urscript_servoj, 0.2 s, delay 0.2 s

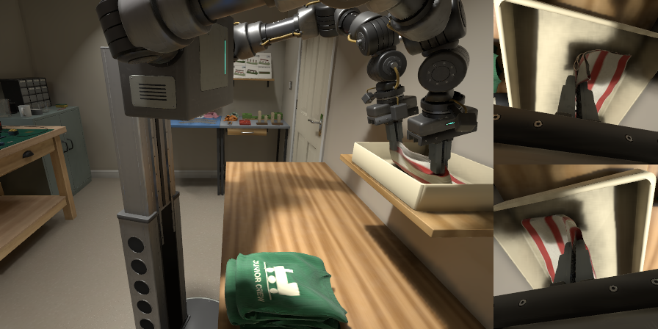R joints 105 12 -120 72 -52 14 47, 684 -115 372, 25 17 -95, -91 -28 -29, 3. L joints 107 0 -117 77 -63 5 95, 636 38 374, 30 1 -95, 91 29 29, 4. Torso joints 939. Base. Camera 413 -749 566, -22 91 -34, 97 25 2
servoj([1.8353, 0.2096, -2.1002, 1.2570, -0.9103, 0.2405, 0.8277]) # right
rq_move(248) # right
servoj([1.8591, -0.0061, -2.0505, 1.3436, -1.1041, 0.0860, 1.6642]) # left
rq_move(246) # left
set_torso([0.939])
set_base([0.000, 0.000, 0.0000])

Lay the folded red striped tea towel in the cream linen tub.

servoj([1.8194, 0.2134, -2.1022, 1.2667, -0.9044, 0.2303, 0.8226]) # right
rq_move(255) # right
servoj([1.8401, -0.0065, -2.0516, 1.3531, -1.0984, 0.0661, 1.6739]) # left
rq_move(241) # left
set_base([0.000, 0.000, 0.0002])
